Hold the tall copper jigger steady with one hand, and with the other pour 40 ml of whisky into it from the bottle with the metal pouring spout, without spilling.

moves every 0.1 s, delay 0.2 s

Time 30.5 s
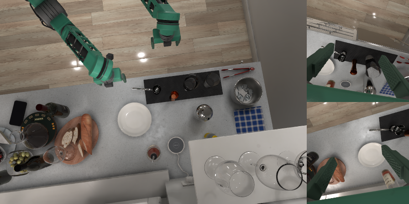C584 R454768302500600500599500514104e393732369 L515768347500600500599500514104e473731428

hold
B500501504
B500503515
B500506530
B500510544
B501513556
B501514566
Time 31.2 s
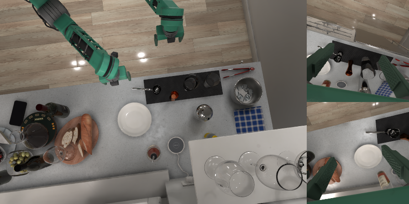C584 R464768305500600500598500521104e399732368 L522768355500600500598500521104e474731432

B502515573
B502516576
B502517575
B502516571
B502514565
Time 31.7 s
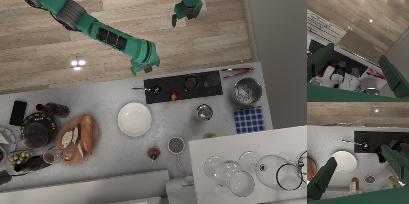C584 R496768319500600500590500543104e415732365 L540768381500600500590500543104e476731444

B502511556
B502509544
B501506529
B500503514
hold
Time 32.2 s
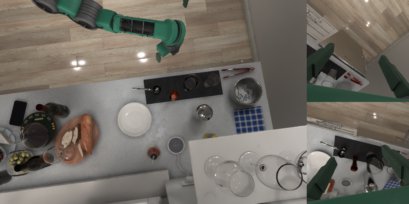C584 R520768338500600500580500560104e433732366 L551768407500600500580500560104e475731456

hold
hold
hold
R500498495499497500500 L500499497500504499500
R500496490497494500500 L501497492500508498500
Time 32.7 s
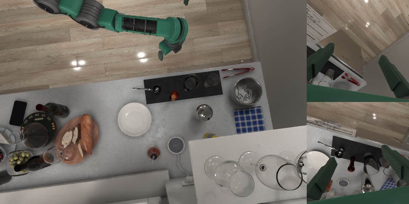C584 R521768339500600500579500561104e435732367 L552768409500600500579500561104e475731458

R499493483495490499500 L501495487499513497500e504505498
R499492478494487499500 L501493484499517496500e504505498
R499489471492483500500 L501492479499522494500e504503498
R499486466490481500500 L502489474500526493500e506502497
R498485464489479501500 L501489472500527493500e507506495
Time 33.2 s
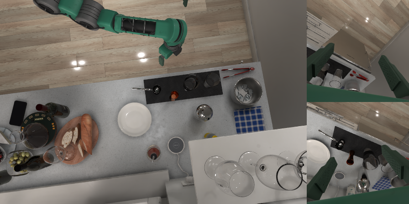C584 R521765332501600493568504573104e435731366 L552766404505600499590496544104e476733457

R497487465489479502500 L500489472500527492500
R498484465489479502500 L501488472500528492500
R497484464489480503500 L500487471500528492500
R497483464489480504500 L499487470500527491500
R497483465489480505500 L499486469500527491500
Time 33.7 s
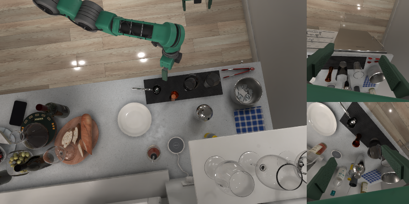C584 R520757312505596474534523591104e435728362 L552759388518598493598482492104e480734454

R496483466488480506500 L498486469501527491500
R496483466488481507500 L498485469501527491500
R495482465488481508500 L497485468501527490500
R495481465489482509500 L497484468501527489500
R495481466489482510500 L496484468501527489500
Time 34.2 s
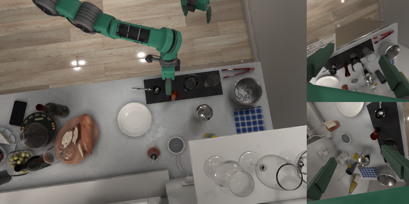C584 R518749295507591459501541591104e434726360 L552752373527595484582469451104e482733451

R495480467488482510500 L495483467502526489460
R494480467488482511500 L494483466502526488460
R493481467488484512500 L493483467502526488460
R493479467489484512500e499492493 L493482466501526488500
R494479469489484513500e497490494 L493481466501525487460e504499488
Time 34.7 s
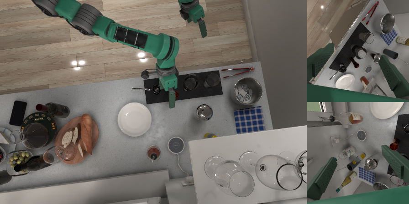C584 R515739278507582443465555576104e435724357 L549744356536589473543458420103e485732446

R493478468489485514500e499492494 L491481466502525487463e503500488
R492480469488485515500e500496492 L489481465502525486500
R493478469489486515500e501496493 L489479465502525486500
R492479470489486515500e500495493 L488479466501524485500
R492478470489487516500e499493493 L488478466501524484500e500499495
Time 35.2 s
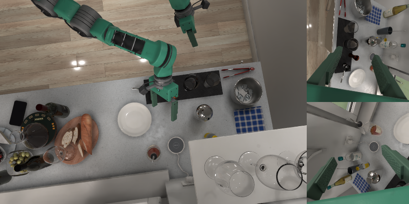C584 R512728262505571430433555550104e434720353 L545734339540582459493457410062e486731440

R491478472489488517500 L486479466501524484500e501499486
R492478471490489518500 L486478465502524484500e501498485
R492478472490489518500e501495495 L485477466501523483500e500495487
R491476472490489518500 L483475466500523482500
R490479473490490518500 L482478467501522482500
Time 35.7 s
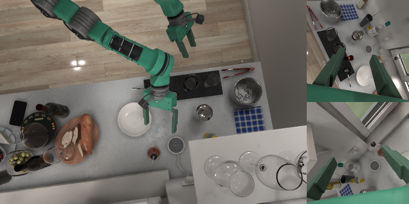C584 R508717247502558419411537524104e434716349 L538723321541572444446469422056e487729433

R492479475491491517500 L483477470500520483500
R493482479492493515500 L485479474500517485500
R494485484494495513500 L486483479500514487500
R495488487495496511500 L489486482499511490500
R497491490496496508500 L492490487499509492500
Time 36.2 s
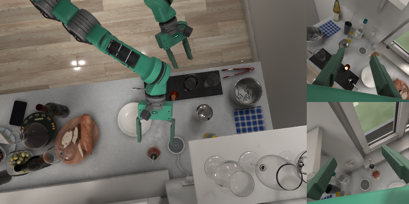C584 R503706234500545411401509505104e434713345 L529711305538560429415493448056e486726426

R497494492497497506500 L493492491499507494500
R498496496 L496496495
hold
R500500500
hold
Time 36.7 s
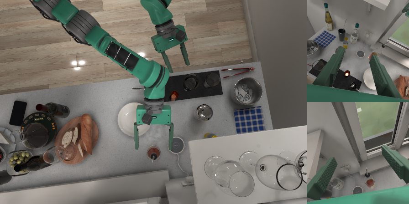C584 R502703230500541409400500500104e434712344 L526708301536556425410500457056e486725425

hold
R500501500
R500503500e500502500 L500503500e501502500
R500507500e500505500 L500506500e501506499
R500510500e500509500 L500511500e500510500
R500513500e500512500 L500513500e500511500
R500516500e500514501 L500517500e500513502
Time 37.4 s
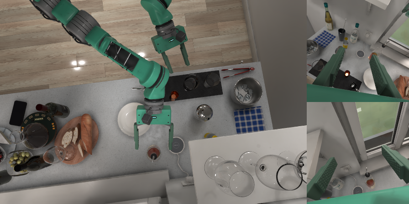C584 R502705230500541409400500500104e434714344 L526710301536556425410500456056e486728425

R500517500e500514501 L500516500e500513501
R500514501e500513500 L500514501e500513500
R500511500e501512500 L500511500e501512499
R500512500e501512500 L500513500e501512499
R500513500e500512500 L500514500e500512500
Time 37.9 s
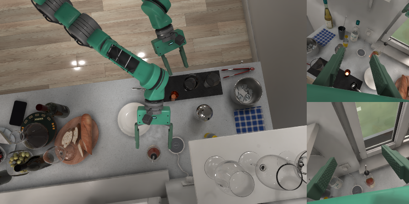C584 R502712230500541409400500500104e434720344 L526716301536556425410500456056e486733425

R500511500e500511500 L500512500e500511500
R500511500e500511500 L500511500e501511499
R500511500e501512500 L500511500e501511499
R500513500e501513500 L500512500e501512500
R500513500e500512500 L500512500e500512500
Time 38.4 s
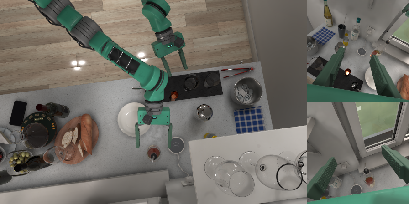C584 R502718230500541409400500500104e434727344 L526723301536556425410500456056e486740425

R500511500e500511500 L500511500e501511499
R500511500e501511500 L500511500e501511499
R500512500e501512500 L500512500e500512500
R500512500e501512500 L500512500e500512500
R500513500e500512500 L500513500e500512500
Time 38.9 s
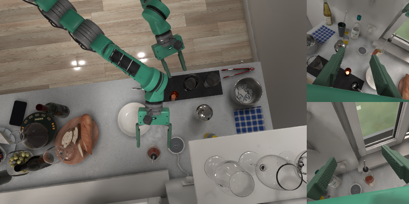C584 R502724230500541409400500500104e434733344 L526729301536556425410500456056e486746425

R500512500e500511500 L500512500e500511500
R500510500e500510500 L500511500e501510500
R500509500e501510500 L500510500e501510499
R500510500e501511500 L500510500e501511499
R500512500e500512500 L500511500e501512499
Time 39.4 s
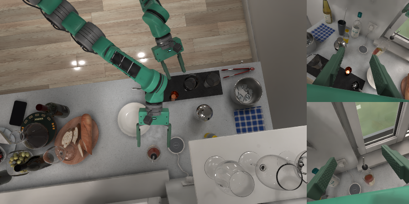C584 R502730230500541409400500500104e434739344 L526735301536556425410500456056e486752425

R500512500e500511500 L500511501e500511500
R500512500e500511500 L500512500e500511500
R500512500e500511500 L500512500e500511500
R500510500e501511500 L500511500e501510499
R500510500e501511500 L500510500e500510500
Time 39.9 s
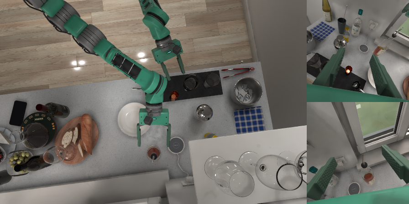C584 R502736230500541409400500500104e434744344 L526740301536556425410500456056e486757425

R500511500e500511500 L500511500e500510500
R500511500e500510500 L500511500e500510500
R500509500e500509500 L500510500e501510499
R500509500e500510500 L500510500e501510499
R500510500e500511500 L500510500e501510499
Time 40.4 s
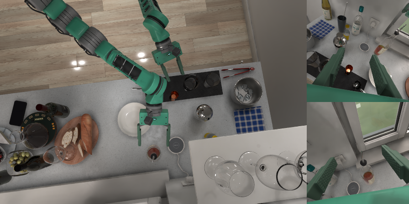C584 R502741230500541409400500500104e434749344 L526746301536556425410500456056e486762425

R500512500e500511500 L500511500e500510500
R500510500e500510500 L500510500e500510499
R500511500e500510500 L500511500e500510500
R500510500e500510500 L500509500e500509500
R500509500e500509500 L500509500e500509500
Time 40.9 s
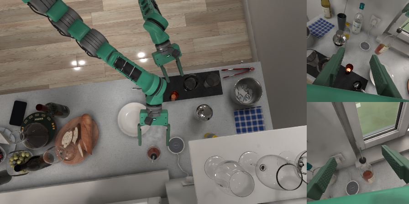C584 R502746230500541409400500500104e434754344 L526751301536556425410500456056e486768425

R500508500e501509500 L500509500e501509499
R500510500e500510500 L500510500e500510500
R500511500e500510500 L500510500e500510500
R500510500e500509500 L500510500e500509500
R500508500e500509500 L500509500e501508499
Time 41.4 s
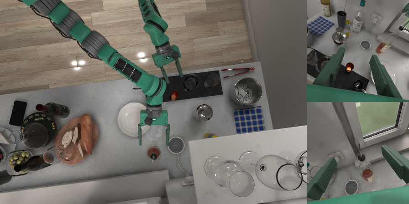C584 R502751230500541409400500500104e434759344 L526756301536556425410500456056e486773425

R500510500e500510500 L500510500e500509500
R500510500e500510500 L500510500e500510500
R500510500e500509500 L500509500e501509499
R500508500e501509500 L500508500e501509499
R500509500e500510500 L500510500e500510500
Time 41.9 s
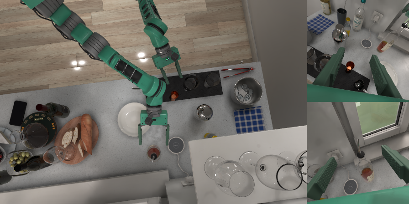C584 R502757230500541409400500500104e434765344 L526762301536556425410500456056e486778425

R500510500e500510500 L500510501e500510500
R500510500e500509500 L500510500e500509499
R500508500e500508500 L500508500e501508499
R500508500e500508500 L500509500e500508499
R500509500e500509500 L500508500e500508500
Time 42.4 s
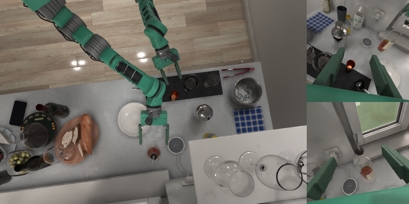C584 R502761230500541409400500500104e434769344 L526766301536556425410500456056e486782425

R500511500e500510500 L500510500e500509500
R500510500e500510500 L500509500e500509500
R500509500e500509500 L500509500e500509500
R500507500e500508500 L500508500e500508499
R500507500e500508500 L500508500e500508499
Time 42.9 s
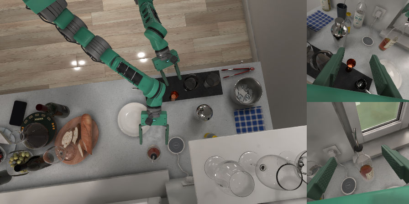C584 R502766230500541409400500500104e434774344 L526770301536556425410500456056e486787425

R500510500e500509500 L500510500e500509500
R500510500e500509500 L500510500e500509500
R500509500e500509500 L500509500e500509500
R500507500e501508500 L500507500e501508499
R500508500e500508500 L500507500e501508499
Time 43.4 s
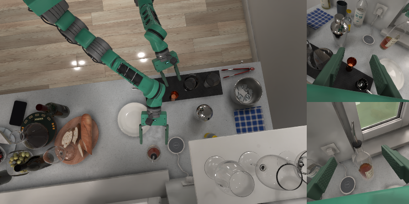C584 R502771230500541409400500500104e434779344 L526776301536556425410500456056e486792425

R500510500e500509500 L500510500e500508500
R500510500e500509500 L500510500e500508500
R500509500e500509500 L500509500e500508500
R500507500e500508500 L500507500e501508499
R500508500e500508500 L500509500e500508500
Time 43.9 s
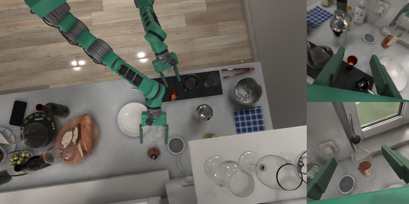C584 R502775230500541409400500500104e434783344 L526780301536556425410500456056e486797425

R500507500e500507500 L500507500e500507499
R500507500e500507500 L500507500e500507499
R500508500e500508500 L500507500e500508500
R500509500e500509500 L500509500e500508500
R500508500e500508500 L500508501e500508500
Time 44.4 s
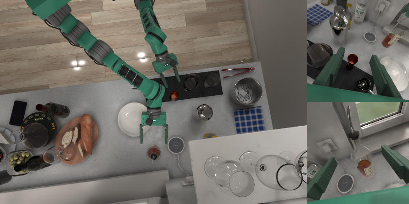C584 R502778230500541409400500500104e434786344 L526783301536556425410500456056e486800425

R500507500e501507500 L500507500e501507499
R500508500e500508500 L500509500e500508500
R500508500e500508500 L500508500e500508500
R500507500e500508500 L500508500e500507499
R500508500e500508500 L500507500e500507499
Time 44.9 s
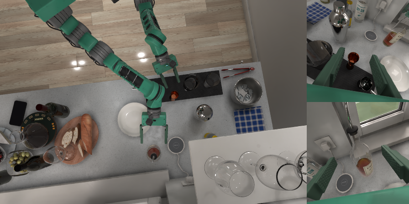C584 R502782230500541409400500500104e434790344 L526787301536556425410500456056e486804425

R500508500e500508500 L500508500e500507500
R500507500e500507500 L500507500e500507500
R500507500e500507500 L500508500e500507499
R500507500e500507500 L500507500e501507499
R499508500e500508500 L500508500e500507500
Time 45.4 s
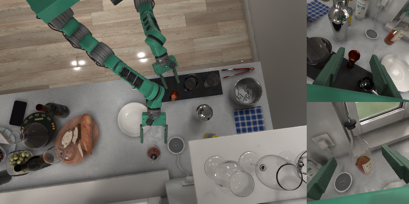C584 R502786230500541409400500500104e434794344 L526791301536556425410500456056e486808425

R500507500e500507500 L500506500e500507499
R500508500e500508500 L500508500e500508500
R500507500e501508500 L500508500e500508500
R500508500e500508500 L500509500e500508500
R500508500e500507500 L500508500e500507500
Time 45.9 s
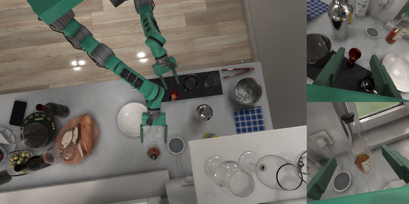C584 R502790230500541409400500500104e434799344 L526795301536556425410500456056e486812425

R500507500e500506500 L500506500e500506499
R500506500e500506500 L500505500e500506499
R500506500e501506500 L500506500e500506499
R500506500e501507500 L500507500e500506500
R500507500e500507500 L500507500e500506500
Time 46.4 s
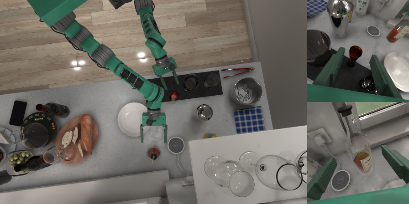C584 R502794230500541409400500500104e434802344 L526799301536556425410500456056e486815425

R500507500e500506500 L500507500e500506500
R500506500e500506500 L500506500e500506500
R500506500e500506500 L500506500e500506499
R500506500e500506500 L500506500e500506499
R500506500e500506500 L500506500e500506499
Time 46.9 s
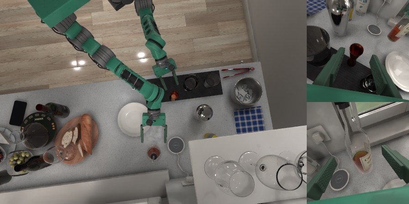C584 R502797230500541409400500500104e434805344 L526802301536556425410500456056e486818425

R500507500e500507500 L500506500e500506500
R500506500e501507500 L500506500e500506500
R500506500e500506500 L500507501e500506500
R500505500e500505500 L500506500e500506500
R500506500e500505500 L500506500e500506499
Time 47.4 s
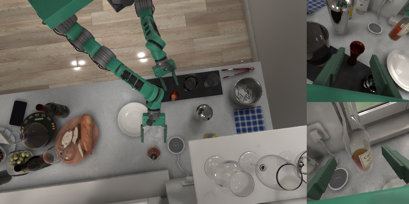C584 R502800230500541409400500500104e434808344 L526805301536556425410500456056e486822425

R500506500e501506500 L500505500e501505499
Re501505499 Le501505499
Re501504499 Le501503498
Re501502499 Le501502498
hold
